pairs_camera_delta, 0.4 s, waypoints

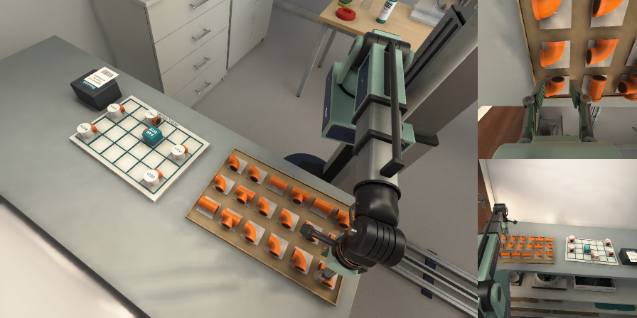R 218 269 616, -10 55 83, 48 -71 52, 46. Base. Camera 711, 10 -55 -83

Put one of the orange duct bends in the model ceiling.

position x=-4 y=+21 z=+33 | base forward=+0 left=+0 turn_left=+0.0
